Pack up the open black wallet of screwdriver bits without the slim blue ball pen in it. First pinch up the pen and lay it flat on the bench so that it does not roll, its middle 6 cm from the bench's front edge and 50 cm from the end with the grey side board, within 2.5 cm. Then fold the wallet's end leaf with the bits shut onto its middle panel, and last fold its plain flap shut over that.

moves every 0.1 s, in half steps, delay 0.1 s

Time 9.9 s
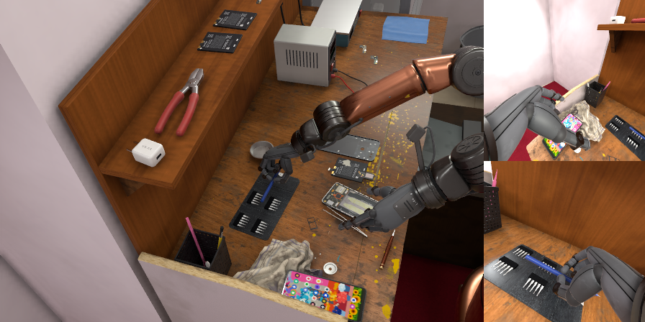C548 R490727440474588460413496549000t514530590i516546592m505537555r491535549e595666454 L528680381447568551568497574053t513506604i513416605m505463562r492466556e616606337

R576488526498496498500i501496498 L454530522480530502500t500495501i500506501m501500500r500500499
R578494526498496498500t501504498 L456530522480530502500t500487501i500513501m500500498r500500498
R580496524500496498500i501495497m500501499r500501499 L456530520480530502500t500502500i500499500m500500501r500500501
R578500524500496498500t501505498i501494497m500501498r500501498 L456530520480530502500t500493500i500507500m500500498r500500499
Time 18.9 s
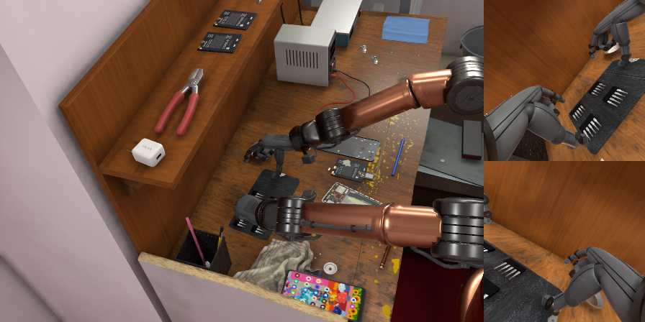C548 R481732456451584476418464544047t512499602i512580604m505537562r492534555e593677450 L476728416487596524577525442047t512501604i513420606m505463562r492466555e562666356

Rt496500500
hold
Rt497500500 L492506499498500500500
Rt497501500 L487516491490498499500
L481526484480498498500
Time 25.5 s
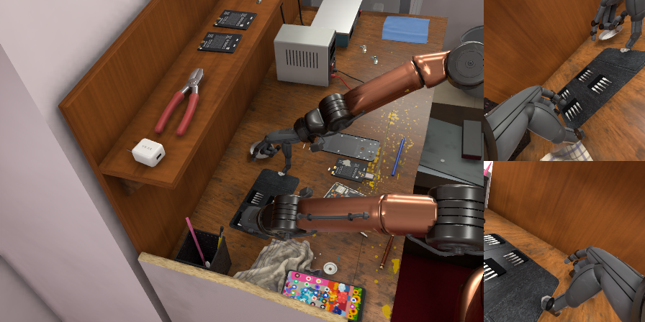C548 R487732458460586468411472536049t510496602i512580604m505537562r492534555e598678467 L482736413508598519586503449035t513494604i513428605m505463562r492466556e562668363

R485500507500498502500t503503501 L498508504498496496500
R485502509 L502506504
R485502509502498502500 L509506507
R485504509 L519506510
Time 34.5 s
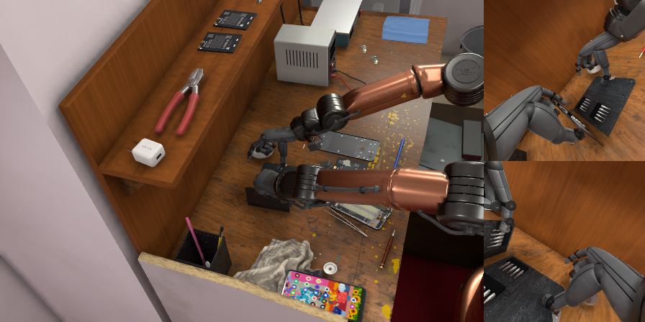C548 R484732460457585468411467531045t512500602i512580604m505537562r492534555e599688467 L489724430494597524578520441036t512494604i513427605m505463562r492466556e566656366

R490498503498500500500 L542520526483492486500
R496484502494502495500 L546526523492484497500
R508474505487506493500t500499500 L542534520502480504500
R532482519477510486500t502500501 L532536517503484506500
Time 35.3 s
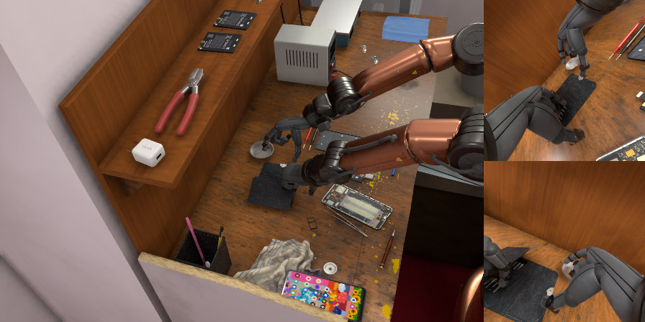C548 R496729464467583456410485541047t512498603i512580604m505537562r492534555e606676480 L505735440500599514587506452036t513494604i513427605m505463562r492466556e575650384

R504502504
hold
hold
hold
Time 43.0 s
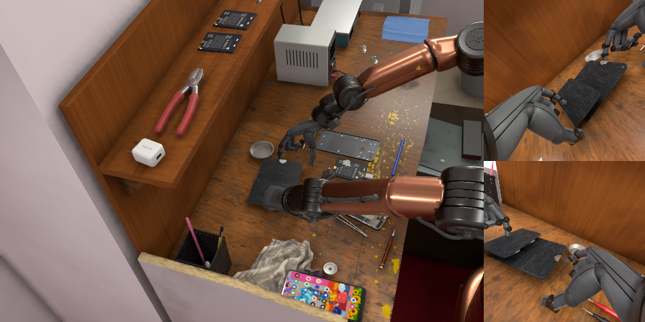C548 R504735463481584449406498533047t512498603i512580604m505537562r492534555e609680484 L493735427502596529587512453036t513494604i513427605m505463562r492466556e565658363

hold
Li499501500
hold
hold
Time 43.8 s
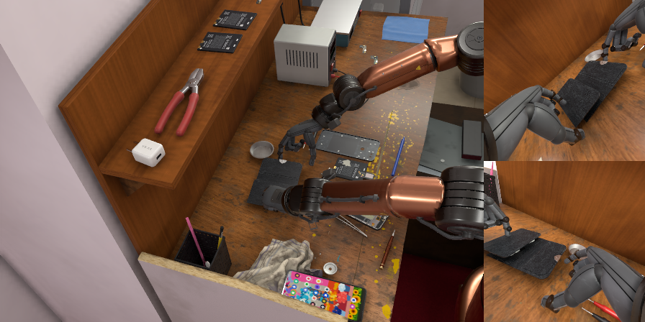C548 R504735463480584449406498533047t512498603i512580604m505537562r492534555e609680484 L493735427502596529587512453036t513494604i513427605m505463562r492466556e565658363

hold
L496510498
Li499502500
hold
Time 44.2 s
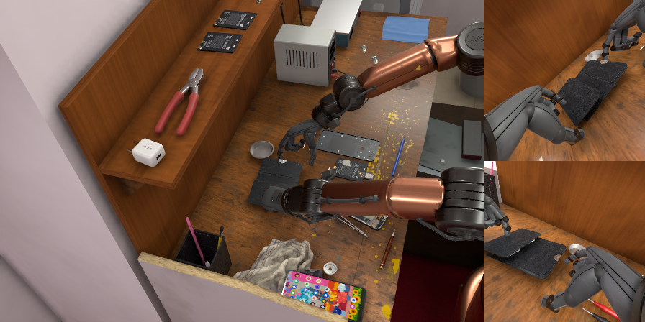C548 R504735463480584449406498533047t512498603i512580604m505537562r492534555e609680484 L493735427502596529587512453036t513494604i512427605m505463562r492466556e565658363

hold
Li499502501
R490504497
R486504481
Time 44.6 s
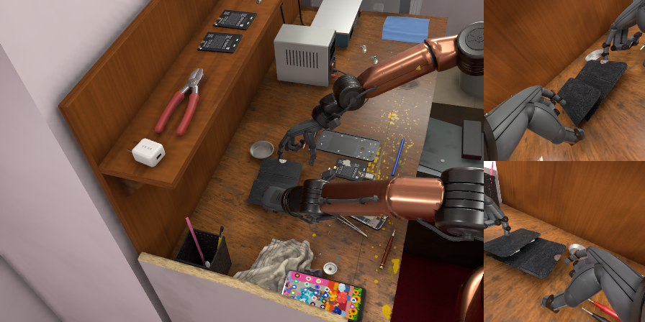C548 R505735463480584449406498533047t512498603i512580604m505537562r492534555e609680484 L493735427502596529587512453036t513494604i512427605m505463562r491466556e565658363

R481502466 Li500502500
R481492466502500502500 L498508502
R483482470 L500504504
R485470470500500502500 L501498508
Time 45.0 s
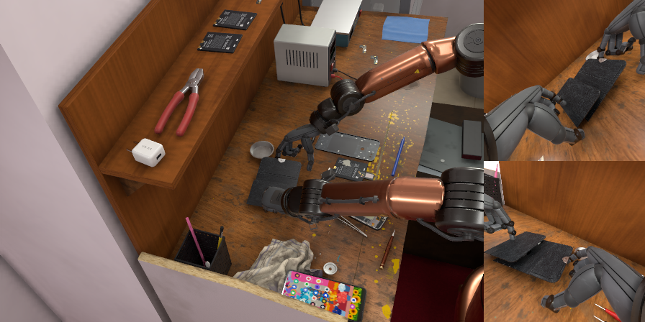C548 R502734458480584450406497534048t512498603i511581603m505537562r492534555e607679481 L493735427502596529587512453035t513494604i511429606m505463562r492466556e565658363

R484462474502502502500i501499500 L502486502500500500500i501501500
R485462472 L505466488505500509500
R482466462500500502500 L513450475509500515500t500509500i501490499
R476476455 L524444460508502517500t500516499i501484499
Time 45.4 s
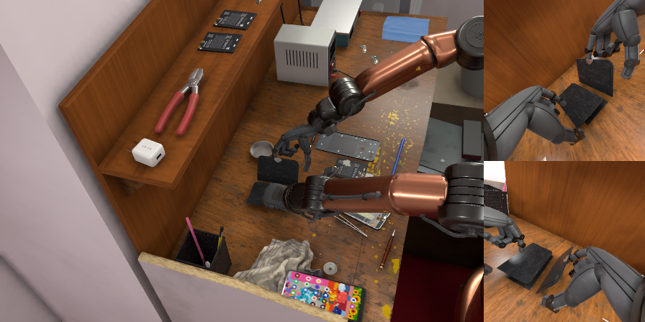C548 R501728452478584451406496535047t512498603i512580604m505537562r492534555e605671478 L494732427501596529587513453035t513494604i512429606m505463562r492466556e566654361

R475488451 L535444455508502517500t500515499
R477506449e482472462 L543450456510500517500t500510499i500491499
R478522456e483482464 L548460463509502515500i500496499
R481532468e487492473 L543472468509502513500
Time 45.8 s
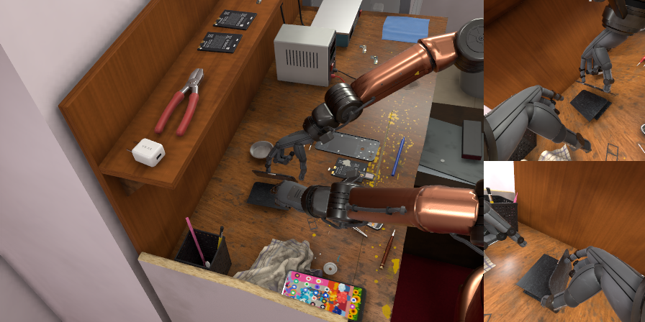C548 R497723442477584451406495535047t512498603i513580604m505537562r492534555e602669471 L500719418489593536584528454057t513509604i513414605m505463562r492466556e571643344

R486536481e492494481 L535482475509502513500
R487534489 L522492484507500511500
R490528497 L513498493505500507500
R492518499 L504500500
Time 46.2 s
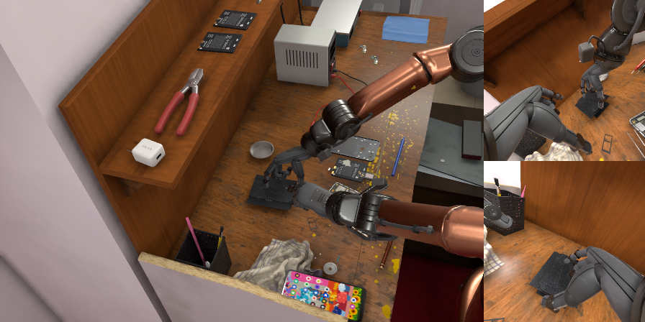C548 R495730435477584451406495535047t512498603i513580604m505537562r492534555e599672466 L509713412479588542580540455061t513511603i513411604m505463562r492466556e575640332

hold
hold
hold
hold
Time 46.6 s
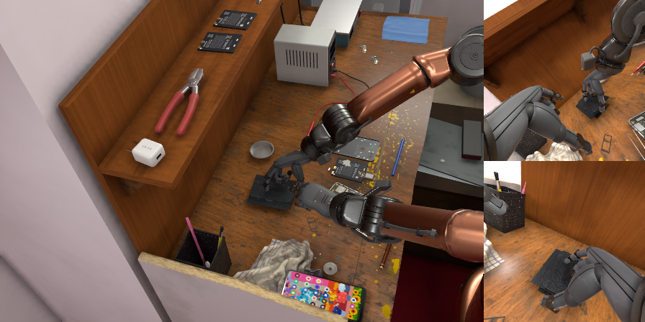C548 R495732435477584451406495535047t512498603i513580604m505537562r492534555e598673465 L510713411478588543579542456061t513511603i513411604m505463562r492466556e575640331

hold
hold
R494502503
hold
hold
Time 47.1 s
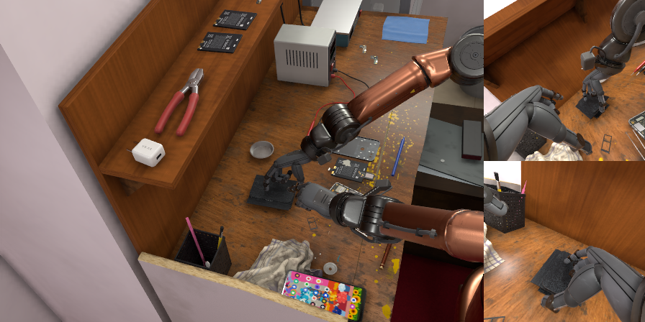C548 R495731435477584451406495535047t512498603i513580604m505537562r492534555e598673465 L510713412478588543579542456061t513511603i513411604m505463562r492466556e575640331

L496504500
hold
R496490502502502502500
R500472504505504509500i500501501
R505466507505506511500t500491500i500509500
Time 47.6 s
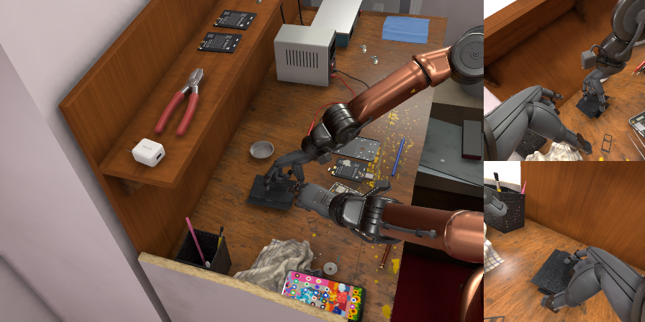C548 R495731435476584451407494535047t512498603i513580604m505537562r492534555e599671465 L510713411478588543579542456061t513511603i513411604m505463562r492466556e575640331

R515472510503504508500
R519472514503504506500
R518468518503506506500
R520468518503508508500
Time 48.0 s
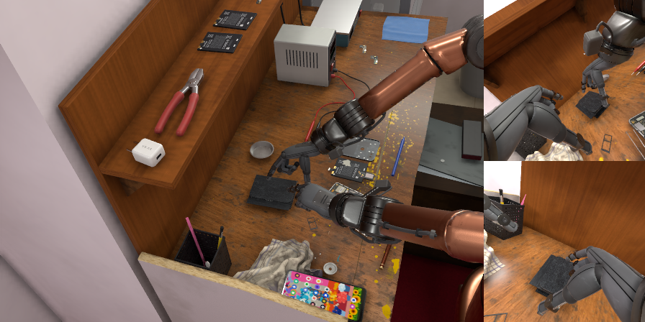C548 R499724436468583455409486539060t512490603i513589604m505537562r492534555e599652454 L510713411478588543579542456061t513511603i513411604m505463562r492466556e575640331

R540466522507510513500
R560458528510512517500
R563458530510512519500 L498502500500500502500
R558470526509512515500
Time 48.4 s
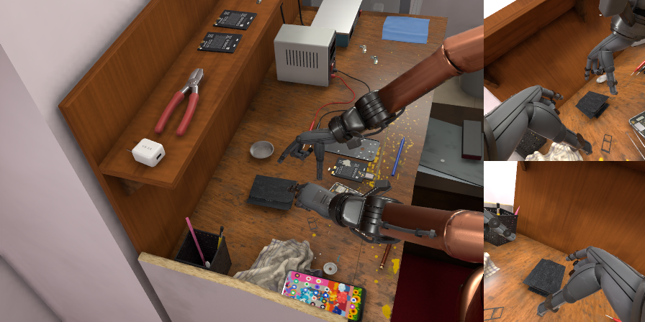C548 R508715440457581460414476544061t512489603i513589604m505537562r492534555e604638437 L510713411478588543579542456061t513511603i513411604m505463562r492466556e575640331

R537488516505508509500
hold
L498504502
hold
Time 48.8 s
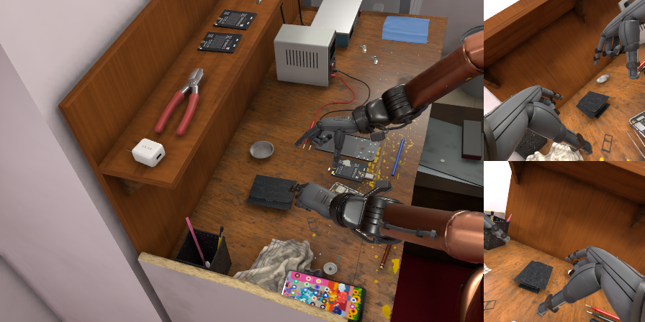C548 R517711444449579466419468548061t512489603i513589604m505537562r492534555e608633429 L510713411477587543579542456061t513511603i513411604m505463562r492466556e575640331

R498504500
hold
hold
hold
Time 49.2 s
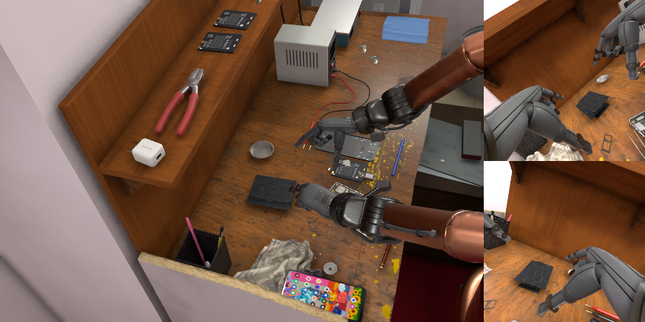C548 R517711444449579466418468548061t512489603i513589604m505537562r492534555e608633429 L510713411477587543579542456061t513511603i513411604m505463562r492466556e575640331

hold
hold
hold
hold
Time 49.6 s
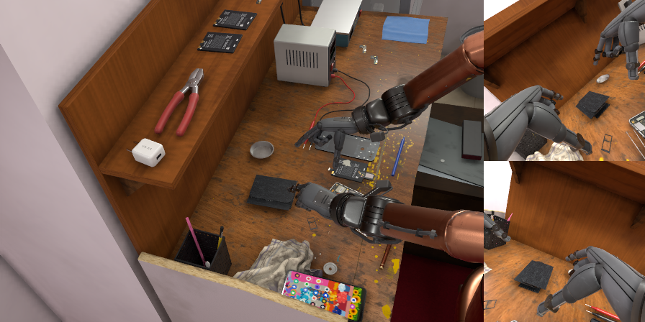C548 R517711444449579466418468548061t512489603i513589604m505537562r492534555e608633429 L510713411477587543579542456061t513511603i513411604m505463562r492466556e575640331

hold
hold
hold
hold
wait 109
done
